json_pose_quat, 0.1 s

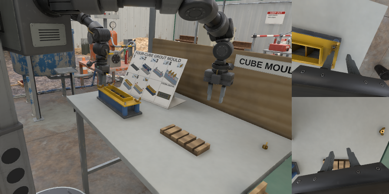R 521 -605 973, 0 0 -100, 2 -100 0, 40. L 465 62 908, -1 0 -100, 28 96 0, 37. Base. Camera -309 -849 1277, 75 56 -36, 61 -79 4
{"right": {"position": [0.521, -0.605, 0.973], "rotation": [0.000, -1.000, -0.008, 0.000], "gripper": 0.040}, "left": {"position": [0.465, 0.062, 0.908], "rotation": [0.003, -0.143, -0.990, -0.002], "gripper": 0.037}, "base": [0.000, 0.000, 0.000]}

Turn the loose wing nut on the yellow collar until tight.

{"right": {"position": [0.521, -0.605, 0.974]}, "left": {"position": [0.443, 0.050, 0.908], "rotation": [0.002, -0.142, -0.990, -0.001], "gripper": 0.038}, "base": [0.000, 0.000, -0.001]}
